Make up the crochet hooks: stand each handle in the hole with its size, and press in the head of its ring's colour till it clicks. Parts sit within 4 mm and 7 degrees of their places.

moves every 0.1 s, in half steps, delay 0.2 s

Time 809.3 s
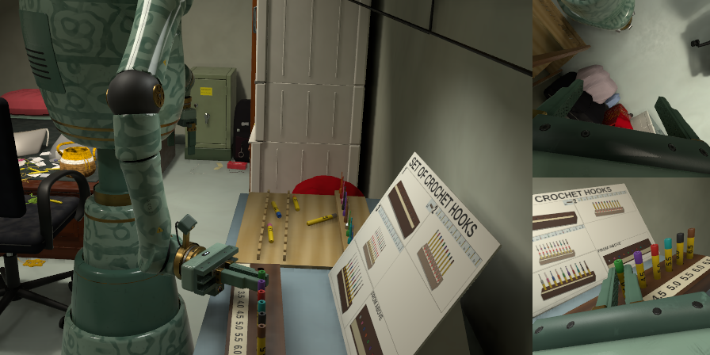C518 R502620474587500452452500413024e445549502 L438624691500600500439500579110e375575655

hold
R495496507
R486492518
R480492547502502504500
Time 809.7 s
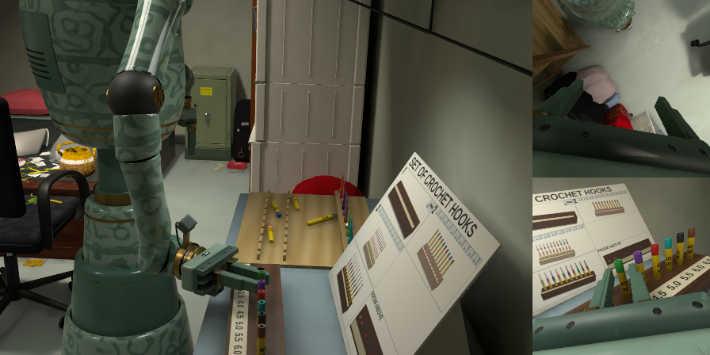C518 R502620475588500452452500412023e445548502 L438624691500600500439500579110e375575655

R476494586505502509500
R480500617510506519500
R488506632518510530500e495488493
R495510638527516541500e507490491
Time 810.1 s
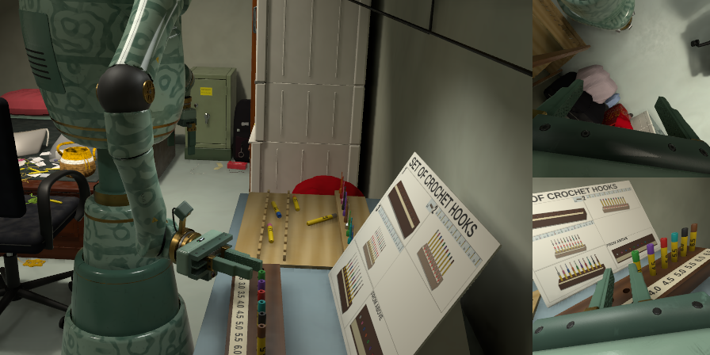C518 R497619490586508449449500414023e440546500 L438624691500600500439500579110e375575655

R497512641537518552500e511496495
R495514644544520559506e510508503
R496514648550522560500e510522517
R500514649553524558500e507544537
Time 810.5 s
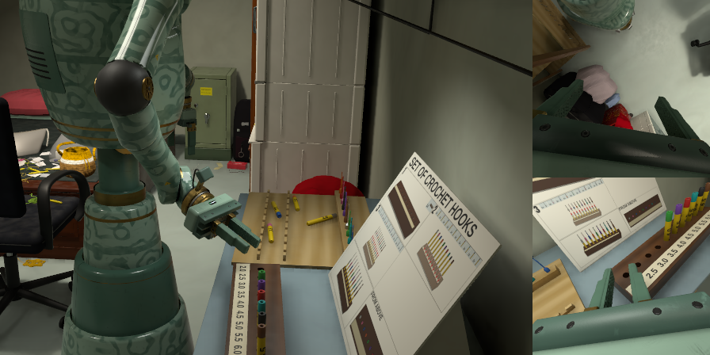C518 R496622519569548446438500421023e442545500 L438624691500600500439500579110e375575655

R506514650553526552500e502564562
R518514649550530544500e499582593
R530512647545538537500e505590622
R542512642542542527500e516586643
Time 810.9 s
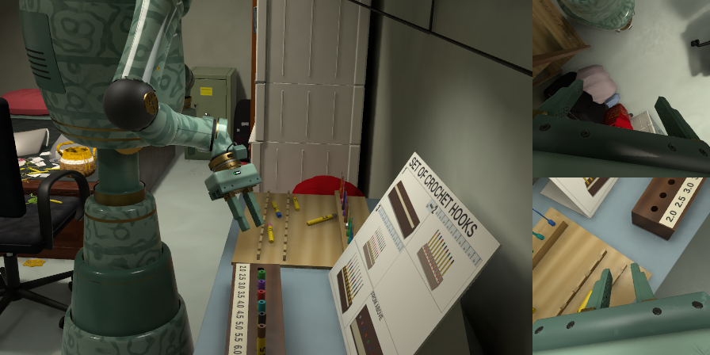C518 R497625549534585460424500435029e442557512 L438624691500600500439500579110e375575655

R549512639537546520500e525572652
R553512637536548516500
R553512637536550514500
R553512635533546508500
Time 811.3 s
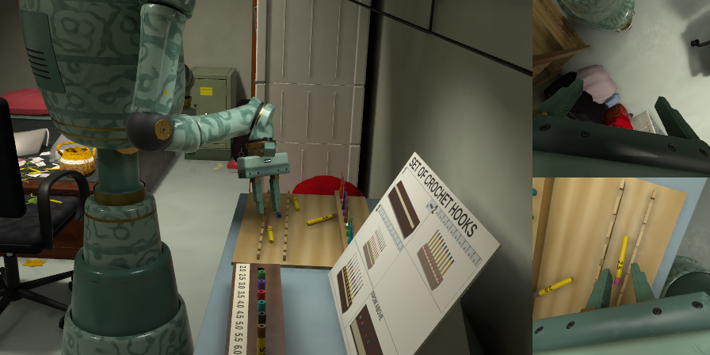C518 R507628578509597479407500464029e447573543 L438624691500600500439500579110e375575655

R553512635527538505500
R549510621520526502500
R538508598512516501500
R526506565506508499500
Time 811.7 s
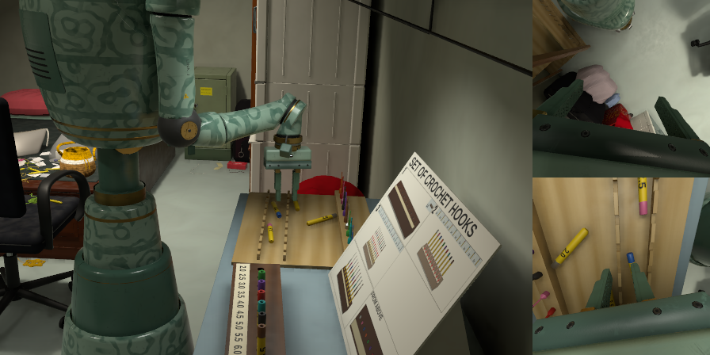C518 R516630603500600496401499489029e455575561 L438624691500600500439500579110e375575655

R517504536
R508502515
hold
hold
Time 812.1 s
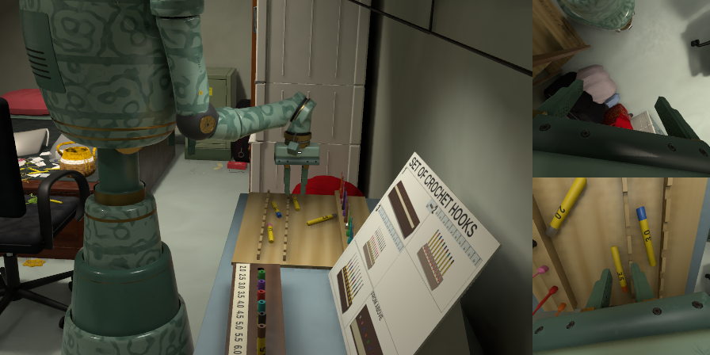C518 R521631616500600500400500494029e464573572 L438624691500600500439500579110e375575655

hold
hold
R500508498500502500470
R498518498
R498524498
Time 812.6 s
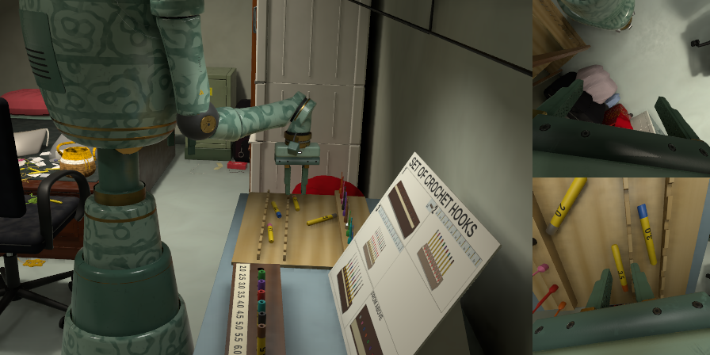C518 R521632616500600500400500495025e464573572 L438624691500600500439500579110e375575655

R498526500
R500522500
R500514500
R500506500
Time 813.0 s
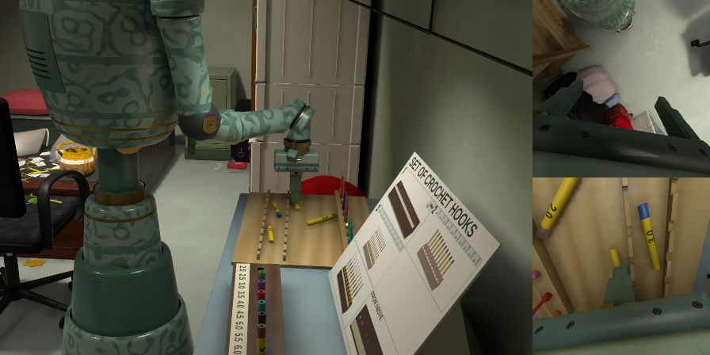C518 R521637615500600500400500495000e465573571 L438624691500600500439500579110e375575655

hold
R508504501
R516504502
R522504501
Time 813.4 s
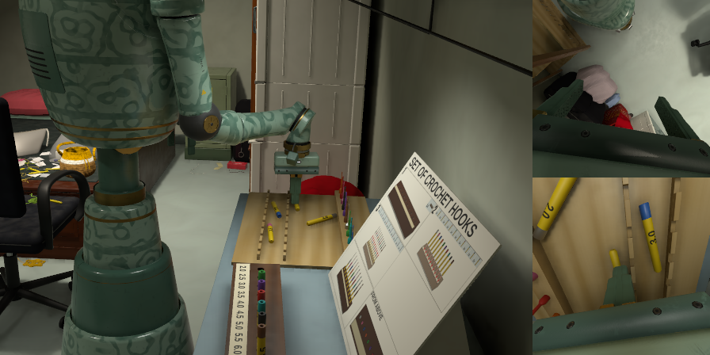C518 R522637615500600500400500495000e466573571 L438624691500600500439500579110e375575655

R524504501
R524504501
R518504502
R512504501502500500500
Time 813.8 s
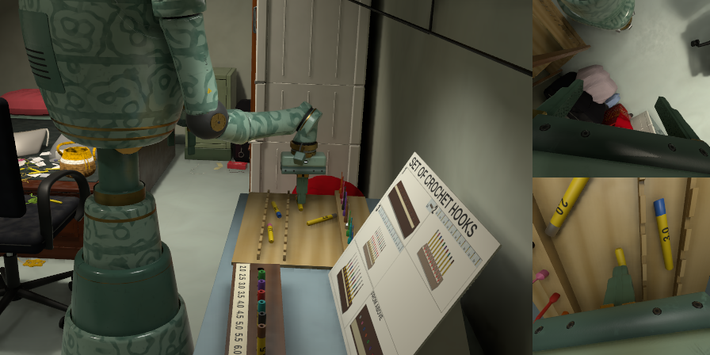C518 R527637616500600500400500495000e470572572 L438624691500600500439500579110e375575655

R504502501
R500494500
R496484500500500500530
R490474499
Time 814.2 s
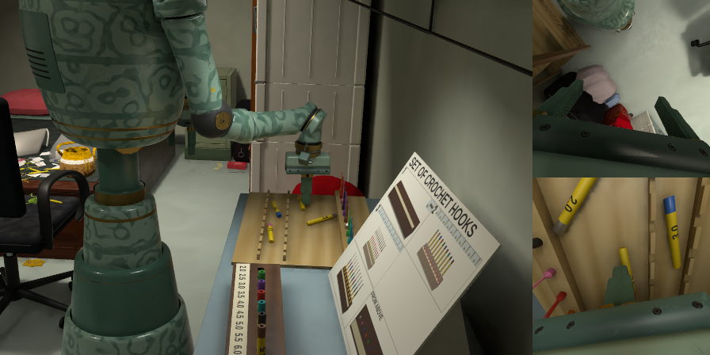C518 R528637616500600500400500495000e471572572 L438624691500600500439500579110e375575655

R482472498
R482478498
R488486499
hold
